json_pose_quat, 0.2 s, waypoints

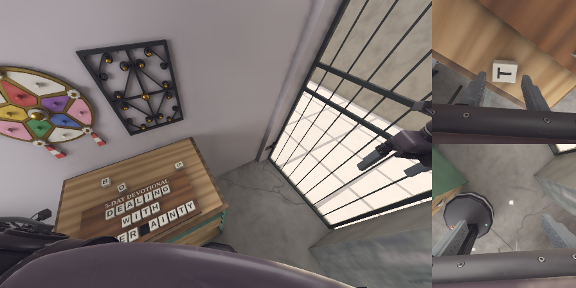R 402 -417 380, 0 0 -100, 0 -100 0, 110. L 89 623 65, 0 0 -100, -42 -91 0, 52. Base. Camera 129 13 725, 64 10 -76, 16 -99 0
{"right": {"position": [0.402, -0.417, 0.380], "rotation": [0.000, 1.000, 0.000, -0.001], "gripper": 0.110}, "left": {"position": [0.089, 0.623, 0.065], "rotation": [0.000, 0.977, -0.215, 0.000], "gripper": 0.052}, "base": [0.000, 0.000, 0.000]}

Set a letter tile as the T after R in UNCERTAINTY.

{"left": {"position": [0.089, 0.622, 0.052], "rotation": [-0.001, 0.977, -0.211, 0.003]}}
